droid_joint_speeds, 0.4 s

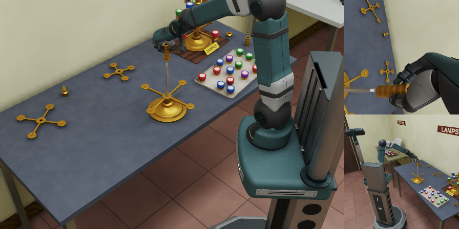R joints 48 7 119 9 -40, 408 -398 315, -13 -43 -89, 96 -29 0, 18, tips 15 30 124, 24 62 126, 7 63 125. Torso joints 630. Base. Camera 331 1039 1240, 3 -75 -66, -100 -4 0

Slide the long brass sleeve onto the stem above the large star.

[0.02, 0.08, 0.08, -0.17, 0.09, 0.97, 0.000, 0.000, 0.000, 0.000, 0.000, 0.000, 0.000, 0.000, 0.000, 0.000, 0.000, 0.000, 0.000]
